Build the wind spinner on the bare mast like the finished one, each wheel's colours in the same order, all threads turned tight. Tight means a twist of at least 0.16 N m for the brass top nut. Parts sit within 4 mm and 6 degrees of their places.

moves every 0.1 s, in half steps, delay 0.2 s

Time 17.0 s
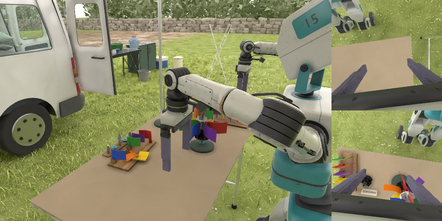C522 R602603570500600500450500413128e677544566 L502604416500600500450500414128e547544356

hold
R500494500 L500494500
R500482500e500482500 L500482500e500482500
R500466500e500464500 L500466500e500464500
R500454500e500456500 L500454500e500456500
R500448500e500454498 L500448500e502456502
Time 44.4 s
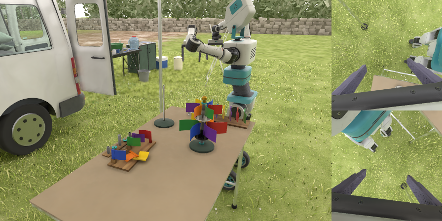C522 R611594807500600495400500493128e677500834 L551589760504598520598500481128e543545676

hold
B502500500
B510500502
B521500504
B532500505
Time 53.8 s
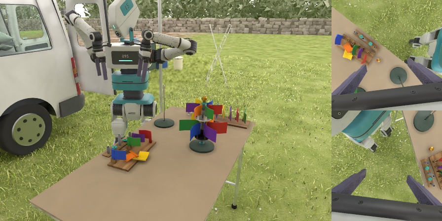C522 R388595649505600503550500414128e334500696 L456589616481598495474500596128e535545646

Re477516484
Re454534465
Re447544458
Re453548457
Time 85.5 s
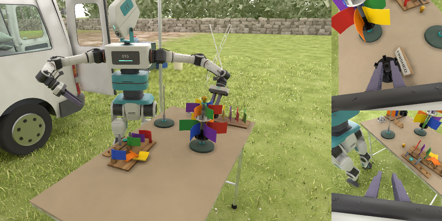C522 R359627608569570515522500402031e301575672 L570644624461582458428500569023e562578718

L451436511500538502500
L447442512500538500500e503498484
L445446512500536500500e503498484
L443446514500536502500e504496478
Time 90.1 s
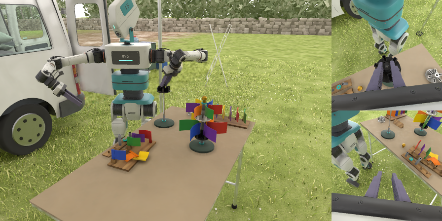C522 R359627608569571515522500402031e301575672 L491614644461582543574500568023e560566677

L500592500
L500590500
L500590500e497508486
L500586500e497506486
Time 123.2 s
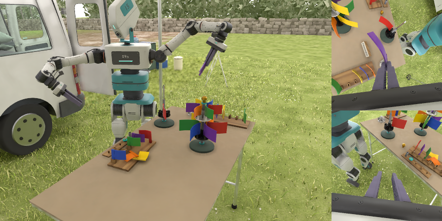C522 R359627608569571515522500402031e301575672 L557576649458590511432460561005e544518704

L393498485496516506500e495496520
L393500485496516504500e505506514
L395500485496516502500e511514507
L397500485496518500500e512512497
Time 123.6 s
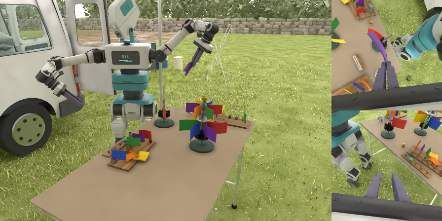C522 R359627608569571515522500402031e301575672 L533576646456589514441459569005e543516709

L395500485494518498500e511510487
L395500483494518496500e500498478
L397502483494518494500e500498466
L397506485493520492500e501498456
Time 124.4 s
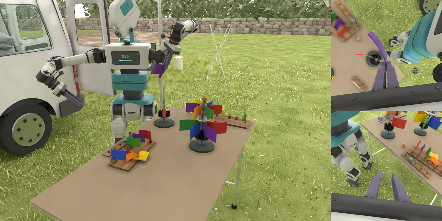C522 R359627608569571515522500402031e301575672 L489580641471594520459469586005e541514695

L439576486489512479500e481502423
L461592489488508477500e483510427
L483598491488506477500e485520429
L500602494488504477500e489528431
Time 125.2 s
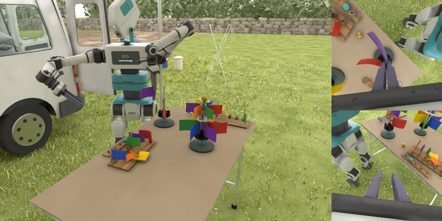C522 R359627608569571515522500402031e301575672 L477619638509599510462495592005e532521661

L533564512495500492500e524552476
L527538512e522532497
L515516507
hold
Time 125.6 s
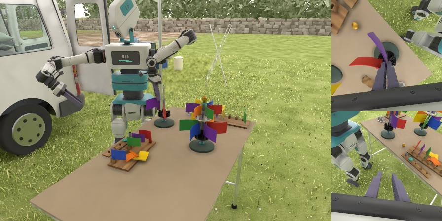C522 R359627608569571515522500402031e301575672 L484634640516599507461500592005e536532655

hold
hold
hold
L500502498
L500506498
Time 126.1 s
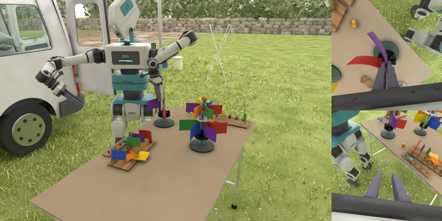C522 R359627608569570515522500402031e301575672 L484635640516599507461500592005e536532655

L500510498
L500512498
L500510498
L500510500
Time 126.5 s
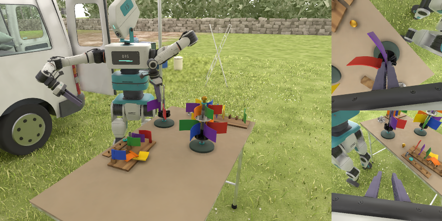C522 R359627608569570515522500402031e301575672 L484637640516598507461500592005e536533654

L500510500
L500510500
L500512500
L500512500
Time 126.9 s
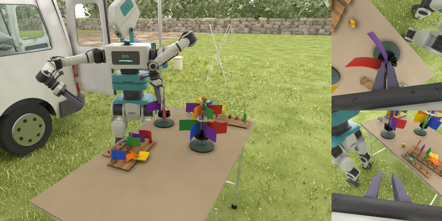C522 R359627608569571515522500402031e301575672 L484639640516598507461500592005e535533653

L500510500
L500510500
L500510500
L500510500
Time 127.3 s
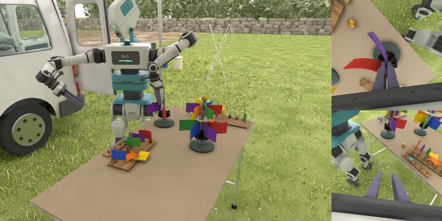C522 R359627608569571515522500402031e301575672 L484641640516599507461500592005e535534652

L500508500
L500504500
hold
hold
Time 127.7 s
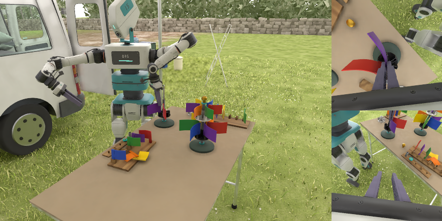C522 R359627608569570515522500402031e301575672 L484643640516599507461500592005e534535651

L500500496500492500500
L502500494500484500500
L504500494500474500500
L505500492498466500500
L507500491498464500500
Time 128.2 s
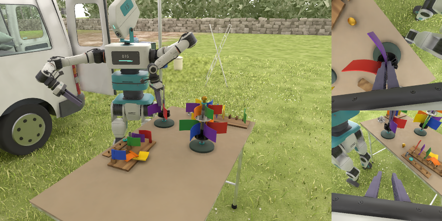C522 R359627608569570515522500402031e301575672 L484643639516598508456500590005e534535651

L507500491500464500500
L507500491500464500500e513508507
L507500491500462500500e513510507
L508500493498464500500e513504511
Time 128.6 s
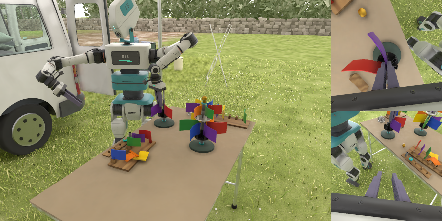C522 R359627608569570515522500402031e301575672 L486643638513599512434500575005e536535652

L510500493498464498500e513504511
L510500495500464498500e513506509
L510500495500464500500e513504511
L510500495500464500500
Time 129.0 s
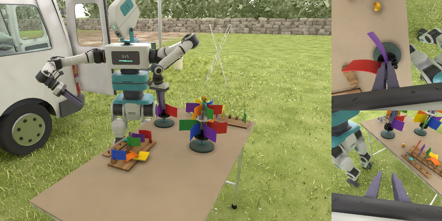C522 R359627608569570515522500402031e301575672 L488643636509599515413500550005e540537655

L510500497500464500500
L510500497498464500500
L512500497500464500500
L512500499500464498500
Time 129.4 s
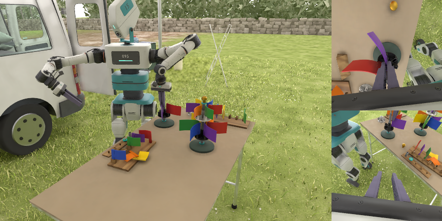C522 R359627608569570515522500402031e301575672 L490643635504598517404500527005e542538657

L512500499500464498500
L510500499500464500500
L510500501500462500500
L510500503498462498500
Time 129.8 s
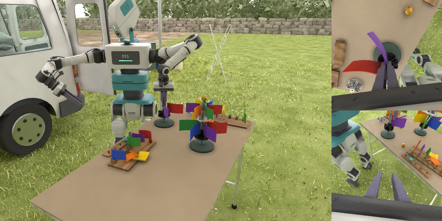C522 R359627608569570515522500402031e301575672 L492643635500599517400500499005e545539661

L510500503500464498500e520514523
L510500503500464500500e520518525
L510502503500464500500
L510500505500464500500
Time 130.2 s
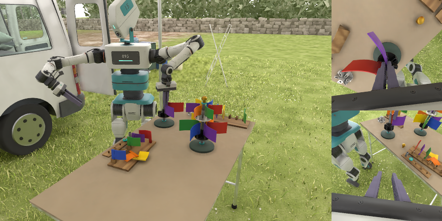C522 R359627608569570515522500402031e301575672 L495643635494599516406500466005e551542668

L510500505500464498500
L508502505500464498500
L508502505500466500500
L508500505500472500500
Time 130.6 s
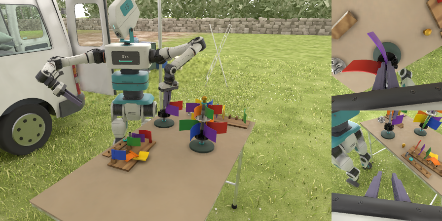C522 R359627608569570515522500402031e301575672 L497643636490599514417500444005e554544672

L506500506500480498500
L502502502500490498500
hold
hold
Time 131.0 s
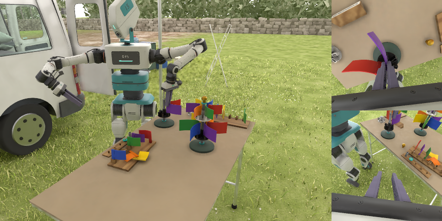C522 R359627608569570515522500402031e301575672 L498643638487599511432500427005e557547678

L502500500500500500515
hold
hold
hold
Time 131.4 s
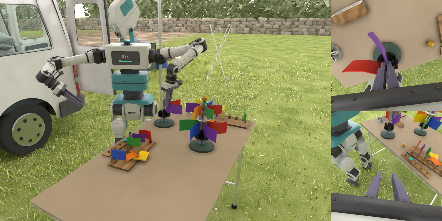C522 R359627608569570515522500402031e301575672 L498643638487598512433500426005e557548678

hold
hold
hold
hold
L504474498
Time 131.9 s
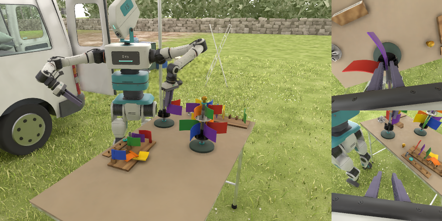C522 R359627608569570515522500402031e301575672 L498643638488599511432500426020e557547678

L508444493
L509418491e508498528
L509402489e503492522
L509394489e497476518
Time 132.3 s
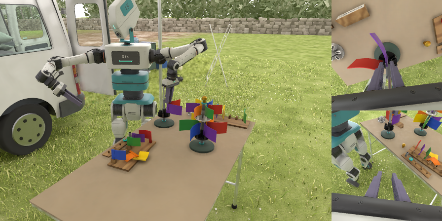C522 R359627608569570515522500402031e301575672 L500632636487599511432500426020e558547682

L511392491
L510392493
L508396493
L508414493
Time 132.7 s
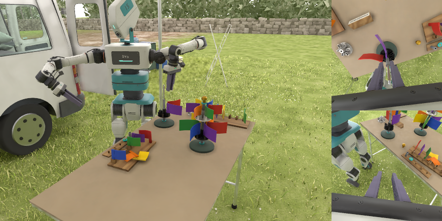C522 R359627608569570515522500402031e301575672 L502608634487599511432500426020e557541686

L506438496
L502468498
hold
L500500500
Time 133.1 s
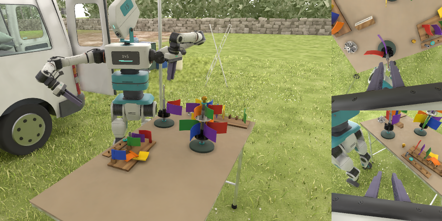C522 R359627608569570515522500402031e301575672 L503594634488599511432500426020e554534687

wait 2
L502500500
L504502498500500502500
L508502497498502504500
L514504497496502504500
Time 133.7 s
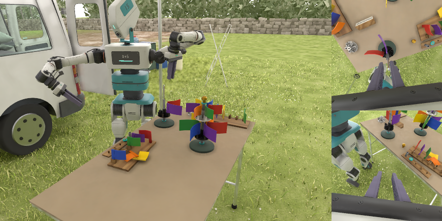C522 R359627608569570515522500402031e301575672 L503594633487599512432500426020e554534687

L518504495496502504500e509514513
L520508495494504506500e509514517
L520510495494506506500e513522519
L522512495495508508500e515532517
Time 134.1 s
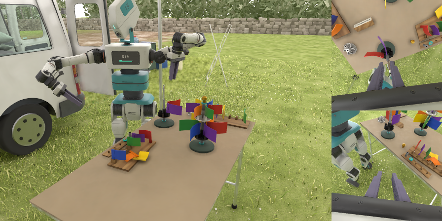C522 R359627608569570515522500402031e301575672 L507595632483598509431494428020e557539690

L522514493493510509500e513532517
L520518493491512511500e513538515
L515522491491516511500e515546511
L511526489491518511500e512548503
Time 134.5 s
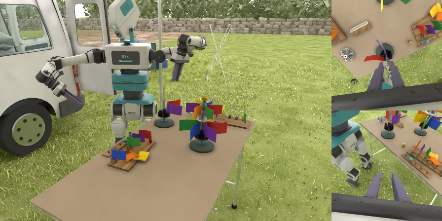C522 R359627608569570515522500402031e301575672 L511598631476597505426485434020e560547694

L507530487491520511500e510548499
L499532484491524513500e507550491
L491532483489528511500e505548486
L485534479489532509500e502550478
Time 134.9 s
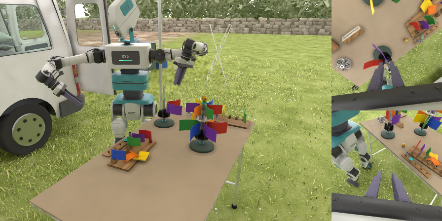C522 R359627608569570515522500402031e301575672 L513605628467594502419473448020e563558694

L476532476489534509500
L470532476486536507500e498548464
Re498498500 L466528474486540505500e493534460
Re498500500 L462524473486542503500e489524453
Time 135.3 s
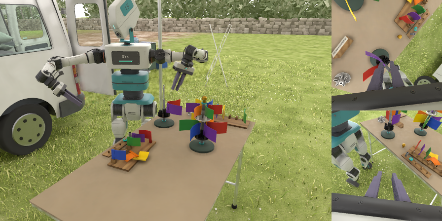C522 R359627608569571515522500402031e301575672 L508612623462592503411464474020e563570687

L456520467484546499500e486520445
L454518467482548497500e482516443
L458514471484546495500e480506445
L462510473485542493500e480496449
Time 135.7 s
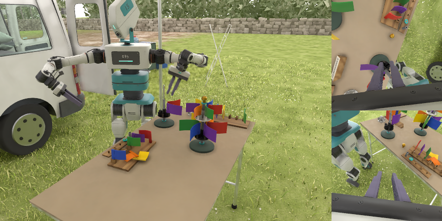C522 R359627608569571515522500402031e301575672 L499617616463593505408463510020e559574676

L466504472483540489500e481486453
L472502472485540487500e479482453
L476500474487540487500e479476455
L482498475487536487500e481476463
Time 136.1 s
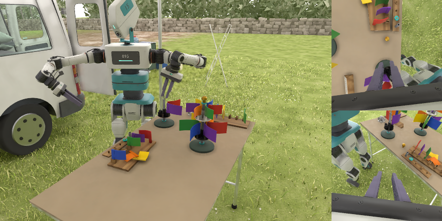C522 R359627608569571515522500402031e301575672 L491618610472596505414473543020e554572664

Re500498500 L486494477487532485500e480474469
L491494479489528485500e482470475
L495492480489524487500e480472475
L499492482491522487500e483476479
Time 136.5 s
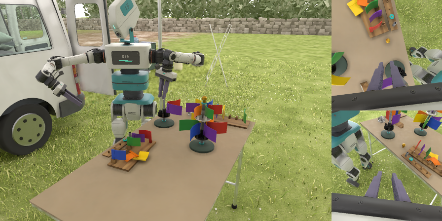C522 R359627608569571515522500402031e301575672 L488617605484599502426487566020e549566656

L499494486493518488500e485476483
L501494488493514490500e489478491
L501494490495510492500
L502496494498506494500
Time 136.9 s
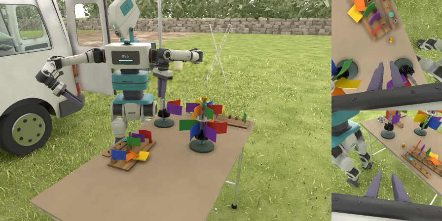C522 R359627608569571515522500402031e301575672 L488616601494600498435497576020e546560653

hold
L500500500500502500500
hold
hold
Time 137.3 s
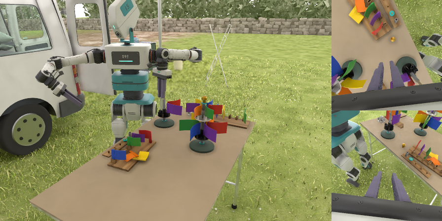C522 R359627608569570515522500402031e301575672 L488615601496600497438500578020e546560652

B500500498
B500500492
B500500483
B500500472
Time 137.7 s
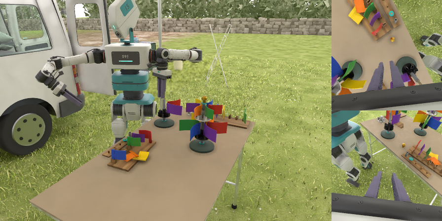C522 R358627609569571514521500402031e300575674 L487615600496600497439500579020e545560651

R498500502 L498498498 B500500462
B500500453
R498500500 L498500500 B500500445
R498500500 L498500500 B500500438
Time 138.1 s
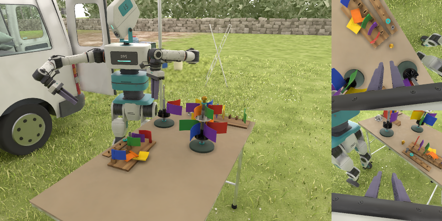C522 R346627618571571507510500400031e296575688 L473615594496600498448500585020e536560638

L498500500 B500500432
B500500427
B500500425
B500500423
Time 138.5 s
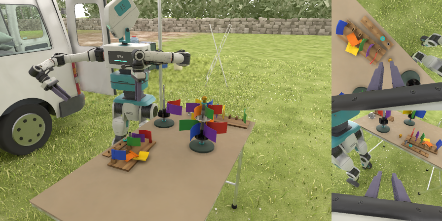C522 R326627637570571492489500401031e292575717 L445615587495600499467500594020e517560617

L500500500 B500500423
B500500424
B500500427
B500500431
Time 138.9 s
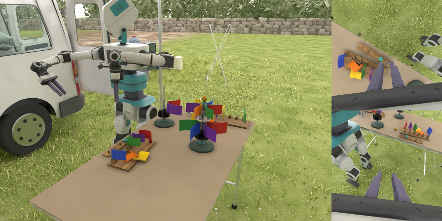C522 R309627663566570475465500406031e295575749 L413615587495600500490500600020e490560599

B500500436
B500500442
B500500450
B500500459
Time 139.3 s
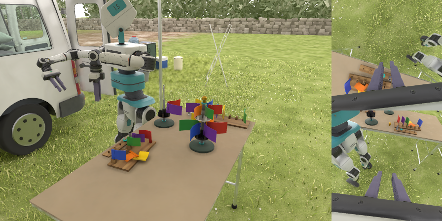C522 R300627688560570462447500415031e304575775 L387615593495600501510500599020e464560589

L502500498 B500500469
B500500479
R502500498 B500500489
R502500496 L502500500
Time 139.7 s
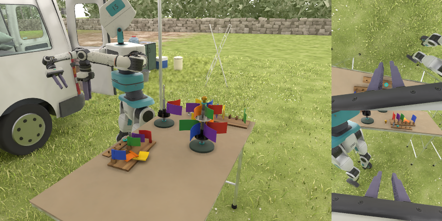C522 R298627702556570456439500421031e310575787 L374615597495600501521500598020e451560586

B499500502
B497500503
B496500504
B495500505
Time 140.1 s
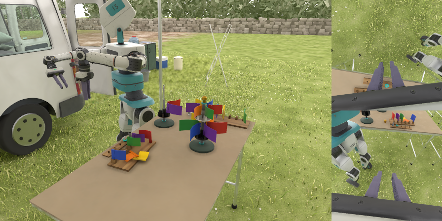C522 R299627701556570456439500421031e310575787 L375615597495600501521500598020e451560586

B494500507
B493500508
B492500509
B491500510
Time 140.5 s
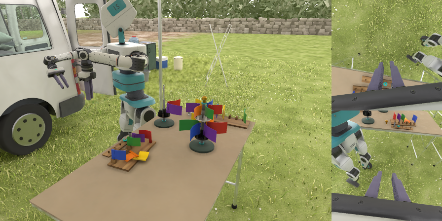C522 R301627700557570458440500420031e311575786 L379615598495600501519500598020e456560588

B490500510
B490500511
B490500511
B490500511
